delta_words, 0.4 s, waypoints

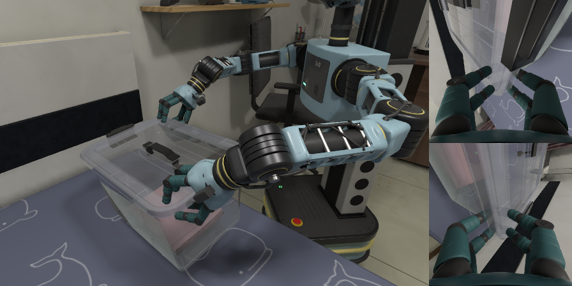R -156 350 806, -64 64 -42, -54 -77 -35, 23, tips 18 -21 130, 19 19 130, -19 17 130, -19 -18 131. L -70 350 414, -65 69 33, 62 73 -29, 28, tips 18 22 130, 19 -21 131, -19 -18 129, -19 19 131. Camera 833, 0 47 88, 100 0 0

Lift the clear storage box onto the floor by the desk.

R left 15 up 2 away 105 cw 4 close 15t500523491i500469484m500472486r500535479 L left 42 up 3 away 100 cw 4 close 15t500478492i500538479m500526488r500466480
